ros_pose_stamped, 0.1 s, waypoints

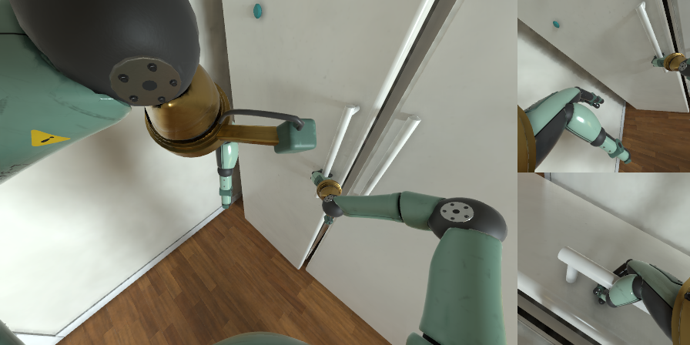R 560 -268 987, 58 -73 -36, 79 62 0, 0, tips 12 42 101, 18 41 105, 4 32 100. L 328 33 1238, 0 0 -100, -100 0 0, 81, tips 13 10 103, 18 -89 104, 3 -89 105. Camera 140 -5 1422, 72 -3 -69, -4 -100 0
right_pose: {position: {x: 0.5603, y: -0.2676, z: 0.9865}, orientation: {x: 0.360, y: 0.741, z: -0.246, w: 0.510}}
right_gripper: {position: 0.0000}
right_thumb: {thumb_x: 0.0121, thumb_y: 0.0423, thumb_z: 0.1009}
right_index: {index_x: 0.0181, index_y: 0.0409, index_z: 0.1051}
right_middle: {middle_x: 0.0042, middle_y: 0.0325, middle_z: 0.1001}
left_pose: {position: {x: 0.3280, y: 0.0326, z: 1.2385}, orientation: {x: 0.707, y: -0.707, z: -0.001, w: 0.000}}
left_gripper: {position: 0.0806}
left_thumb: {thumb_x: 0.0127, thumb_y: 0.0103, thumb_z: 0.1033}
left_index: {index_x: 0.0178, index_y: -0.0890, index_z: 0.1043}
left_middle: {middle_x: 0.0035, middle_y: -0.0895, middle_z: 0.1053}

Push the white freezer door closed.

right_pose: {position: {x: 0.5658, y: -0.2755, z: 0.9874}, orientation: {x: 0.353, y: 0.743, z: -0.243, w: 0.514}}
right_gripper: {position: 0.0008}
right_thumb: {thumb_x: 0.0165, thumb_y: 0.0622, thumb_z: 0.0886}
right_index: {index_x: 0.0150, index_y: 0.0209, index_z: 0.0932}
right_middle: {middle_x: 0.0047, middle_y: 0.0301, middle_z: 0.0990}
left_pose: {position: {x: 0.3276, y: 0.0325, z: 1.2386}, orientation: {x: 0.707, y: -0.707, z: -0.001, w: 0.000}}
